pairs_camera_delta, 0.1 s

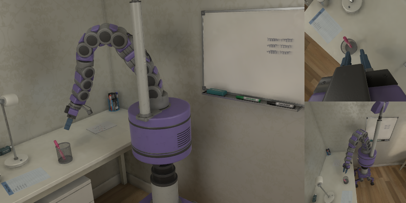R -483 140 1648, -41 88 24, -15 -32 93, 30. Base. Camera 1582, -7 -94 -33

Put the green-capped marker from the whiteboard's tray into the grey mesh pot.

position x=+35 y=-23 z=+19 rotation rx=+1.9 ry=+10.6 rz=-4.1 | base forward=+0 left=+0 turn_left=+0.0
